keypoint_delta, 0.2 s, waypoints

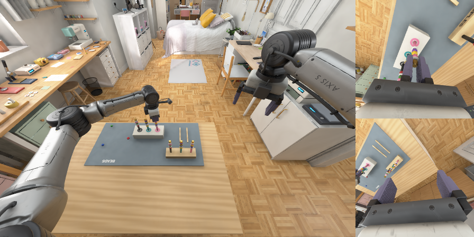R 256 274 309, 0 100 0, 85 0 -53, 94. L -135 532 472, 0 100 0, 27 0 -96, 13. Base. Camera 704, 0 75 66, 100 0 0

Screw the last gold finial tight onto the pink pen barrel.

R500500500 L500501500489500511512500488 B500500500
